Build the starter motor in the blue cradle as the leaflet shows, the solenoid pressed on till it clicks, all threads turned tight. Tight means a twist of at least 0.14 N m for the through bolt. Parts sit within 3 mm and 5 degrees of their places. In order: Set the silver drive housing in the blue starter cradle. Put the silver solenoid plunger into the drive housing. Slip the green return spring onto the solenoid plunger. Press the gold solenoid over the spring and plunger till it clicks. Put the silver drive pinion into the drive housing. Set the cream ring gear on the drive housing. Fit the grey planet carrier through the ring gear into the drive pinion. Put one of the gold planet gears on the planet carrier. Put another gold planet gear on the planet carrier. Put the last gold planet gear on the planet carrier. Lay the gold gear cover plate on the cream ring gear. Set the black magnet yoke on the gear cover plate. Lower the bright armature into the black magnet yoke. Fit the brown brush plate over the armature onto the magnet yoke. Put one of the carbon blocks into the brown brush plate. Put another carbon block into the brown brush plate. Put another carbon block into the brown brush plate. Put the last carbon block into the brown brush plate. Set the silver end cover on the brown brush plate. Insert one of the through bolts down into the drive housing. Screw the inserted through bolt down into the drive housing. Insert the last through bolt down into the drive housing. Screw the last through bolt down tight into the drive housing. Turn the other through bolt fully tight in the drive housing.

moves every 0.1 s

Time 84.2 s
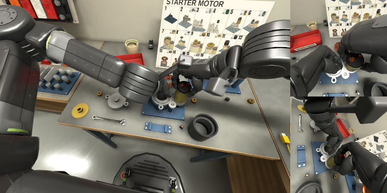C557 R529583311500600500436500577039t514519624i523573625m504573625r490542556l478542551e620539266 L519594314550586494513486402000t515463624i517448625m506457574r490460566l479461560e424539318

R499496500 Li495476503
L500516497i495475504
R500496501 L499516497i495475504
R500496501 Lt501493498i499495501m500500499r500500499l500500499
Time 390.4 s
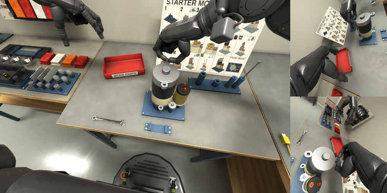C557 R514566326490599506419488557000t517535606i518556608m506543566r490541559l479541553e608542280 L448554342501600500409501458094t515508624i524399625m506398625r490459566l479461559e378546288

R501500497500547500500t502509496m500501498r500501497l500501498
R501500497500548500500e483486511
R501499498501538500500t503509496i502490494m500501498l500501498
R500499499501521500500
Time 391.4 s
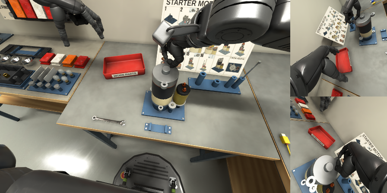C557 R515566326496599511465488593001t516535606i518556608m507544563r490543556l478542551e603534282 L448554342501600500409501458094t515508624i524399625m506398625r490459566l479461559e378546288

R500499499500495500500t500501500i500499500
R499499499500479500500t500499500i500501500
R499499499500462500500t500498500i500502500
R501499499500454500500t501498500i500502500
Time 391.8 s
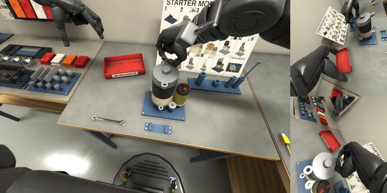C557 R514566326493599508434489574003t516533606i518558609m507544563r490543556l478542551e607539281 L448554342501600500409501458094t515508624i524399625m506398625r490459566l479461559e378546288

R501499500501453501500t500497500i499503500
R500499500501451501500t500496500i499504500
R500499500501449501500t500499500i499504499m500499505r500500503l500498504
R499499499500448500500t501500500i500503499m500498507r500499504l500499503
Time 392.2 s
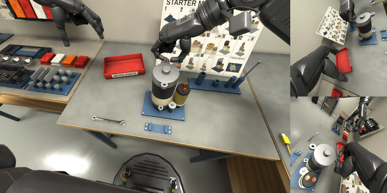C557 R514566326488599503404488523008t516530606i518562608m507544564r490543557l478541551e605549284 L448554342501600500409501458094t515508624i524399625m506398625r490459566l479461559e378546288

R499499498500446500500m500499509r500498507l501498506
R499499498501445500500t501501500m500500506l500500503
R499500498501445500500m500501504r500500503l500500503
R500499498500455500500r500500502l500500502e455493520
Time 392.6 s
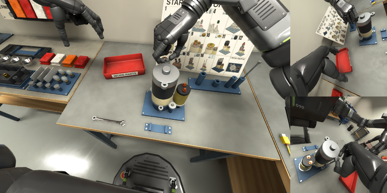C557 R514566325489599494414488450007t517531606i518563608m507543573r490541563l478540557e587552294 L448554342501600500409501458094t515508624i524399625m506398625r490459566l479461559e378546288

R500499498500475500500r500500502
R502499498i500499500m500500501
R502499498501499499500r500500502l500500501
Rr500499501
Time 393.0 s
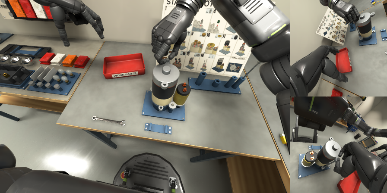C557 R514565325491599492427488432007t517531606i518563608m507543574r490541566l478540559e581551297 L448554341501600500409501458094t515508624i524399625m506398625r490459566l479461559e378546288

Rt500502500i500498500l501499501
R500499499500495500500t500505500i500495500e496494501
R501499499500490500500e490493503
R501499498500490500500i501495500
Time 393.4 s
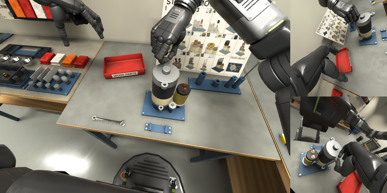C557 R514565325492599491433488426002t517534607i518558608m507543574r490540566l479539559e579549297 L448554342501600500409501458094t515508624i524399625m506398625r490459566l479461559e378546288

R500500498500493500500t500498500i501495500
R500500498500498500500t500498499i500499499
R501500498500504500500t500502498i500497498m500500499r500501499
R502500500500523500500t500504498m500500497r500500498l500501498
